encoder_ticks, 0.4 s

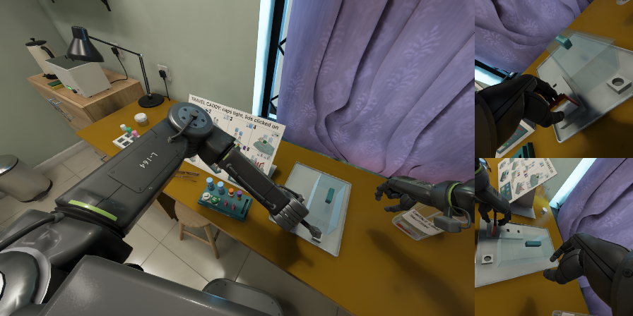R joints 113 91 -118 130 78 -50 14, 420 -301 961, 0 0 -100, 88 48 0, 9, tips 12 24 104, 13 54 105, 6 37 63, -8 33 55, -18 33 50. L joints 87 2 -120 108 38 -70 110, 408 -95 818, 0 0 -100, -96 28 0, 19, tips 13 -24 104, 20 -56 105, 5 -55 105, -8 -34 55, -18 -32 50. Torso joints 703. Base. Head 14 49. Camera 129 17 1370, 64 17 -75, 25 -97 0
3334,3083,706,3524,2939,1480,2203,9,12,24,104,13,54,105,6,37,63,-8,33,55,-18,33,50,3041,2075,687,3279,2475,1247,3294,19,13,-24,104,20,-56,105,5,-55,105,-8,-34,55,-18,-32,50,703,0,0,2048,2212,2601

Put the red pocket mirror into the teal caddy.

3334,3083,706,3524,2939,1480,2203,9,13,24,105,12,54,105,6,37,62,-8,33,55,-18,33,49,3041,2075,688,3279,2475,1247,3294,12,13,-27,104,20,-52,105,5,-51,105,-8,-34,55,-18,-32,49,703,0,0,2048,2210,2601
